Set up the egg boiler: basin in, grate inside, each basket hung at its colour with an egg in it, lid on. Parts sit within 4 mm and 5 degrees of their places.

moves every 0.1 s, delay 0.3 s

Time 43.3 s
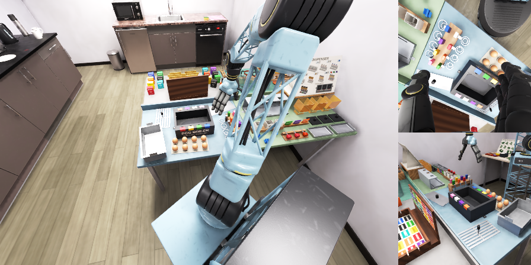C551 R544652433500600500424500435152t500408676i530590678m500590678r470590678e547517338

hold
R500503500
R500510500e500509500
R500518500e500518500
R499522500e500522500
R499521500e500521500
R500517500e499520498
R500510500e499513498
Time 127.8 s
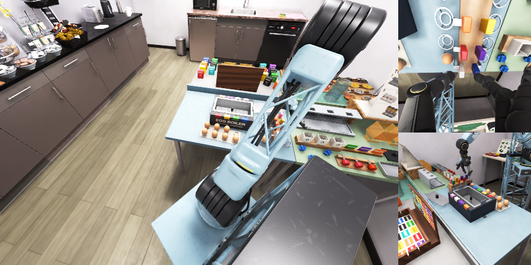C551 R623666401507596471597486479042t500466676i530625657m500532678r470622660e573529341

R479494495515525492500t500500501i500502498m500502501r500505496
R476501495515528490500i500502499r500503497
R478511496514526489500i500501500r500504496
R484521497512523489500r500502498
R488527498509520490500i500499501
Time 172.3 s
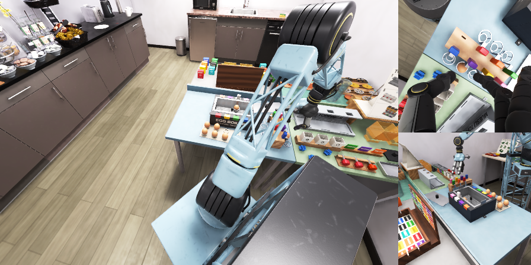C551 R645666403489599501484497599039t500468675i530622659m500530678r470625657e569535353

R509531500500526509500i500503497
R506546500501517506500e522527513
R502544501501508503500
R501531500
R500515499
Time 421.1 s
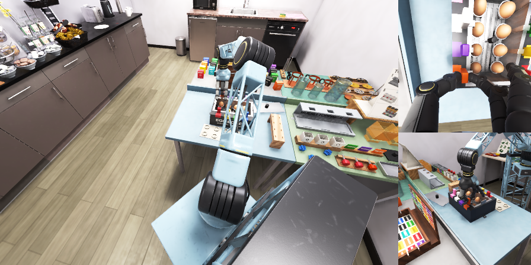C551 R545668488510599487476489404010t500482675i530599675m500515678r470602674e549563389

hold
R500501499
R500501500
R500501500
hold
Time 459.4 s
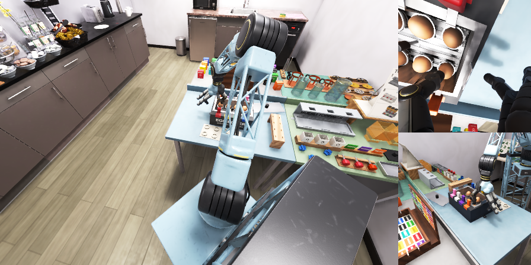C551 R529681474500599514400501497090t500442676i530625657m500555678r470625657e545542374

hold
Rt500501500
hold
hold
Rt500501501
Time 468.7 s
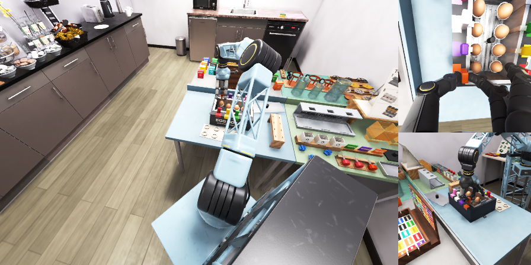C551 R544665488511599487476490404010t500483676i530596676m500516678r470597676e555565388

R499487497
R500490498
hold
hold
hold
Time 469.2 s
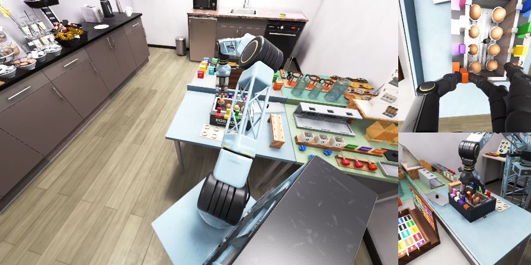C551 R544658487511599487476490403010t500483676i530595676m500516678r470595676e555561386

hold
hold
R499491500e502499499
R500482499
R501473498
R503467497500501500500
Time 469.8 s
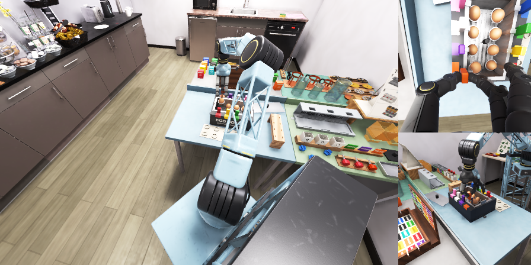C551 R544657487511599487476490404010t500482676i530595676m500516678r470595676e555561385

R510463490499505500500
R520460480499510500500
R532465469500516500500
R541473461500522500500
R546485456500526501500
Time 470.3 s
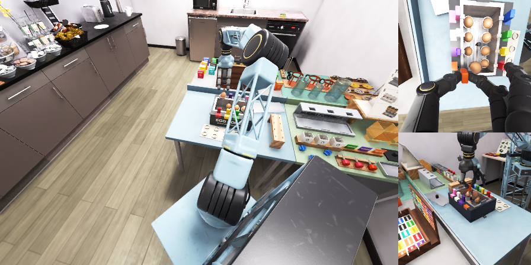C551 R549640483510598486469489406010t500483676i530595676m500516678r470595676e556553379

R548493453499529501500e523475461
R550498452499530500500e521479462
R550499453499530500500
R549500453499529501500
R550499452500529501500
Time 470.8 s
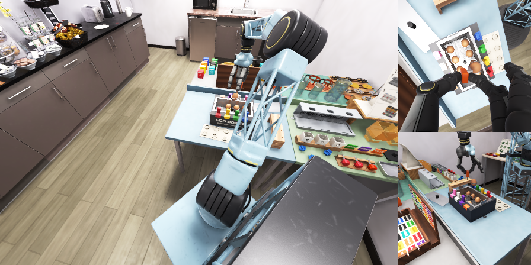C551 R575632457501599484424490435010t500483676i530595676m500516678r470595676e567537358

R550500452500529501500
R549500452500529500500
R548505453499528500500
R547513454499527500500
R543527459500523500500e515499481
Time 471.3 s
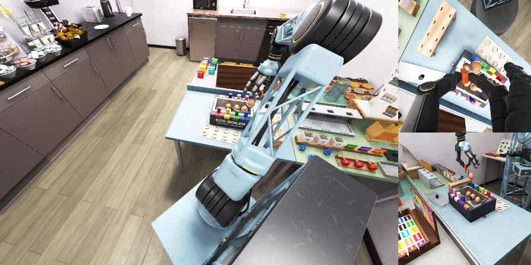C551 R599632434492599486403490479010t500483676i530595676m500516678r470595676e572527339

R538539464500519500500
R530545471500514500500
R521547480500510500500e510509507
R512543489500505500500e507510513
R505537496
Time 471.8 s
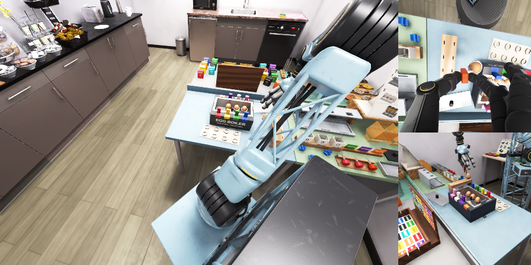C551 R622651412486599490403489521010t500483676i530595676m500516678r470595676e579528330

R502527499
R501518500500500499500
R500509500
hold
hold
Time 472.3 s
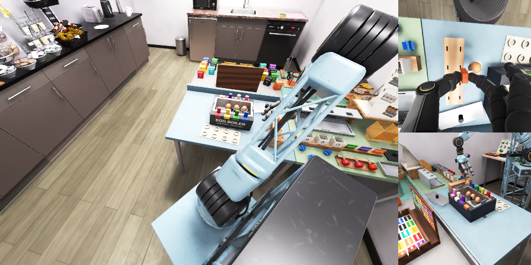C551 R625667410486599490404489524010t500483676i530595676m500516678r470595676e584533336

hold
hold
R501501499
R502504498500500501500
R503505498
R502505499
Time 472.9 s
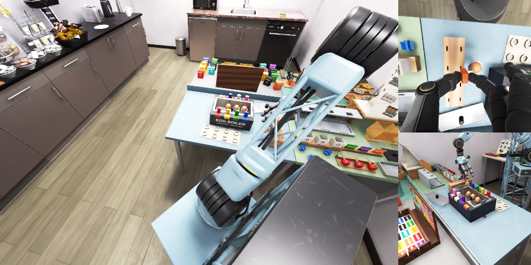C551 R625667410487599490404489524010t500483676i530595676m500516678r470595676e584533336

hold
hold
hold
hold
R500501500
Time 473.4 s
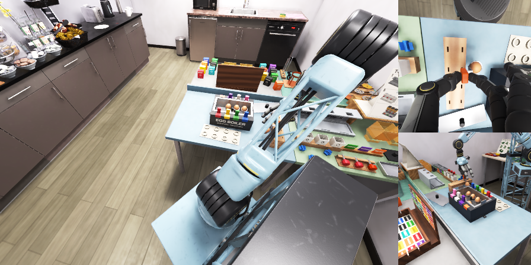C551 R626669410486599490404488524010t500483676i530595676m500516678r470595676e585534336

R500503500
R500504500
R499504500
R499504500
R500504500
R500504500
R500504500
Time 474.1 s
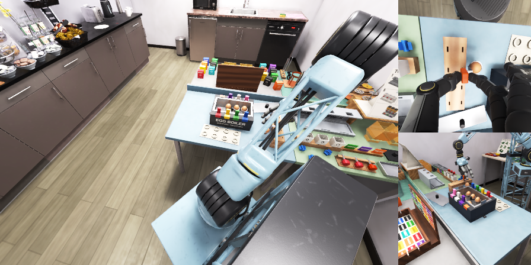C551 R625671410486598490404488524010t500483676i530595676m500516678r470595676e586535337

R500504500
R500504500
R500504500
R500503500
R500503500
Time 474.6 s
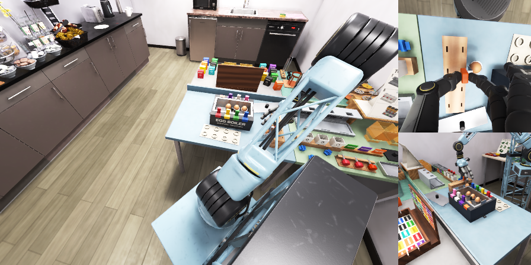C551 R626674410486598490404488524010t500483676i530595676m500516678r470595676e587536338

R500502499
R500502499
R500501500
R500501500
hold
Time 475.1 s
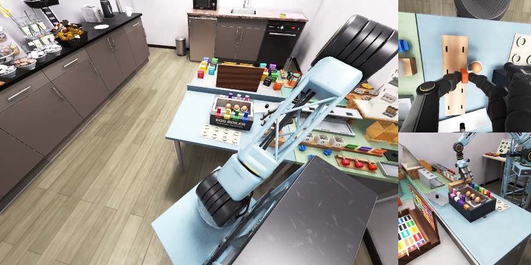C551 R626675410486598490404488524010t500483676i530595676m500516678r470595676e587537338

hold
hold
Rt500507497m500489496
R499500500t500501500m500499500
Rt500499500m500501500
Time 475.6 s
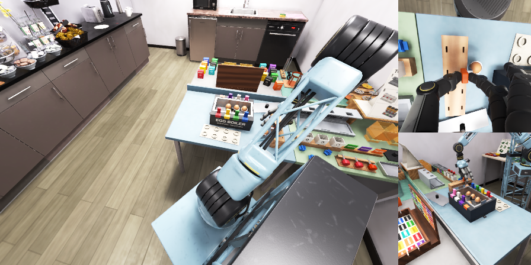C551 R626676410486598490404488524010t500482676i530595676m500516678r470595676e587537338

hold
Rt500499500m500500499
Rt500499500m500500499
Rt500497500m500502500
Rt500497500m500502500
hold
Ri500507497r500507497
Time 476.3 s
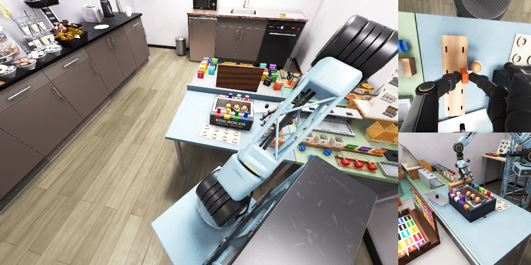C551 R625676410486598490404488524015t500480676i530595676m500519678r470595676e587537338

Ri500517491r500518490
Ri500521487r500520488
Ri500518487r500518488
Ri500514489r500513491
Rr500509493
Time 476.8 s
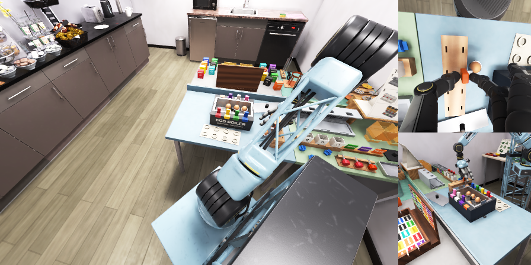C551 R625676410486598490404488524019t500478676i530609669m500520678r470609668e587537338

R500495500t500499500i500506495m500501500r500506495
R500486500
R500479498504500499500r500504496
R498477494511500497500
R497482489518500496500e478470465
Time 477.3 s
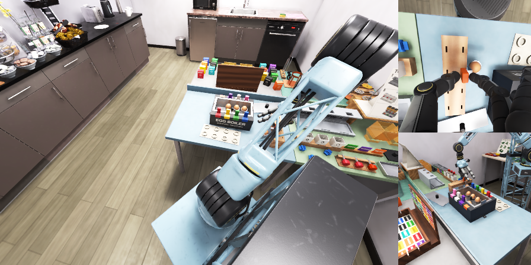C551 R626672410486599491404488524020t500477676i530624658m500521678r470621660e586536338

R496490485522500495500r500503497e475470464
R497497485521500494500e479476468
R498499487516500495500e486484476
R499500492510500497500r500503497e493492486
hold
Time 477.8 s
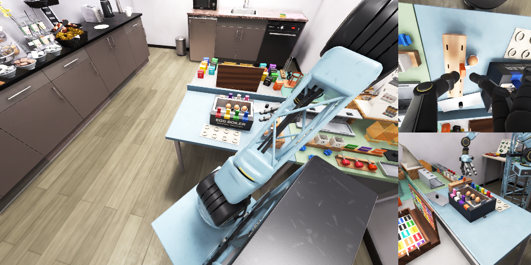C551 R624666405495597523403490520021t500477676i530624657m500521678r470621661e576522322

hold
Rr500503497
hold
Rr500503497
Rr500503497
Rr500506494
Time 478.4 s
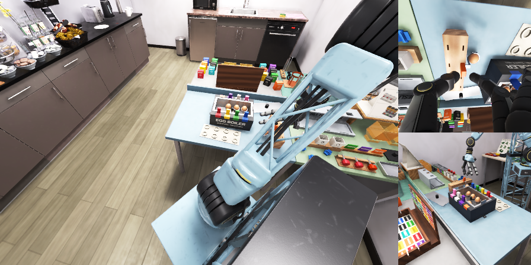C551 R624666403496596529402490520021t500477676i530624657m500521678r470617663e574520318

hold
R499496500499497500500t500496500m500504500
R499489501497492500500t500493500m500507500e492498506
R496485504494485499500t500491500m500509500e490498511
R492487508491477498500e494502514
R490492509489471496500e498505517
R488496511489468495500e499506520
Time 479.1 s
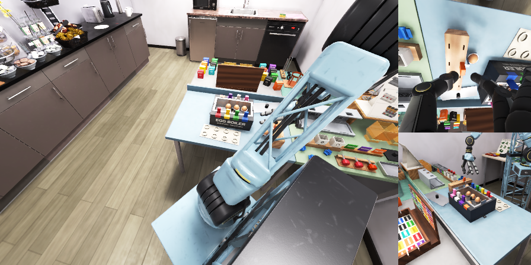C551 R623662404493597524401491508032t500472676i530624657m500527678r470619662e572520320

R486500512489466493500
R486504512489465492500e498507519
R487512510490466490500e499508518
R489525508492466489500
R492539506494467489500
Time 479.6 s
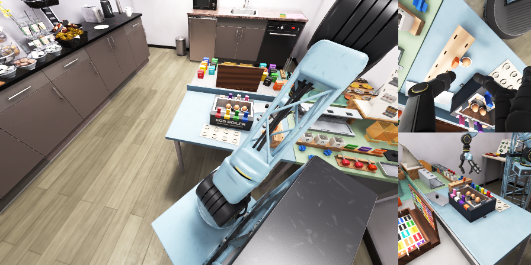C551 R616661410498600499416498445039t500468676i530624657m500530678r470619662e571522329

R495550504495470489500
R497548501497476491500
R497537500499483494500
R498521499500490496500
R499509499
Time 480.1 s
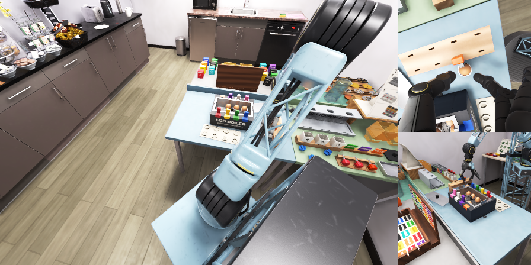C551 R614681411517598493454502411039t500468676i530624657m500530678r470619662e571529342

hold
hold
hold
hold
R500501499500504500500
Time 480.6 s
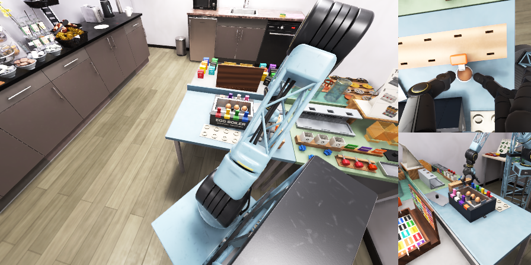C551 R614687412521598495462504408039t500468676i530624657m500530678r470619662e571531346

R500503500500507501500
R500507500499507501500
R501510500499506501500
R500512500500503500500
R499511500
R499506500
